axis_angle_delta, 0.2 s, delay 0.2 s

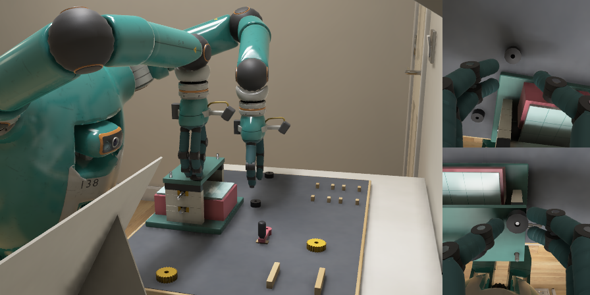R 396 -8 949, 0 0 -100, 20 -98 0, 23, tips 0 -21 146, 12 19 146, -12 19 146. L 458 150 886, 0 0 -100, 27 -96 0, 35, tips 0 27 146, 12 -26 147, -12 -26 147. Base. Camera 898 -932 1285, -42 87 -27, 90 43 -2

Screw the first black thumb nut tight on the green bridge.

right position: -0.1 0.0 0.2; rotation: 0.00 0.00 1.00 43.4; gripper: 2.4; thumb: 0.0 0.0 0.0; index: 0.0 0.1 0.1; middle: 0.0 0.1 0.0
left position: 0.0 0.0 0.0; gripper: 3.5; thumb: 0.0 0.0 0.0; index: 0.0 0.0 0.0; middle: 0.0 0.0 0.0
base: 0.0 0.0 0.0
